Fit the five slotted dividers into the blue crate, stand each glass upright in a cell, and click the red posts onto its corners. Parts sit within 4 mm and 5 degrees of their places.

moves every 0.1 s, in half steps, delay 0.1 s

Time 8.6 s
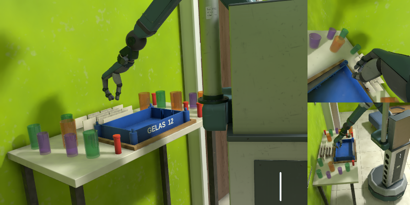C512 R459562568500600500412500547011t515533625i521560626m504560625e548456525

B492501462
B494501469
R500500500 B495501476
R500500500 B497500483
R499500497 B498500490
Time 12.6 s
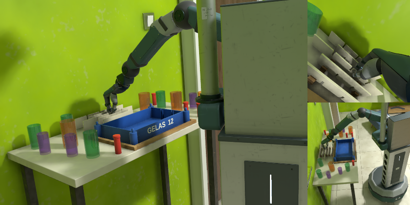C512 R445589617493600506425491565000t515538625i521553626m504554626e530492550

R500500500
Ri498486494m501493497
hold
hold
R500478500
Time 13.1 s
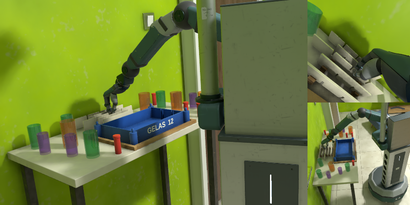C512 R445590617493600506425491565000t515540624i521553626m505554625e529493550

R500456500
R501440498
R501434498
R501418498
R501408498
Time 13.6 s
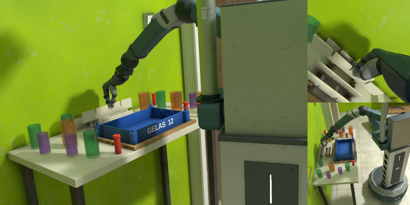C512 R445576617493600506424491565000t515540624i521553626m505554625e533484547

R501416498
R501436498
R500464500
hold
hold
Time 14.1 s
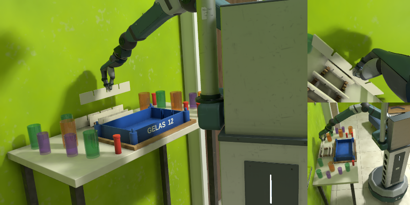C512 R445560617493600506424491565000t515540624i521553626m505554625e536478545

hold
hold
R521484482
R543472462498500499500
R562476442
